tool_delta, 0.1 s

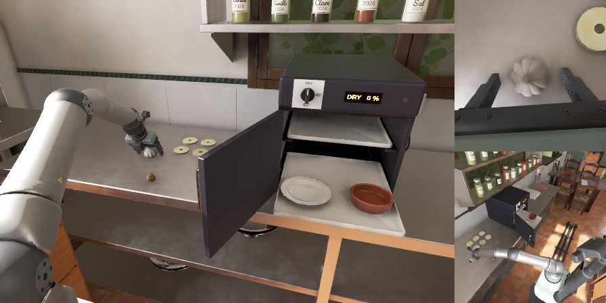R -335 547 1069, 10 87 49, 98 -1 -20, 90. Base. Camera 570, -1 46 89, 100 2 0

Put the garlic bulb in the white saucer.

R500500500500500500460 B500500500
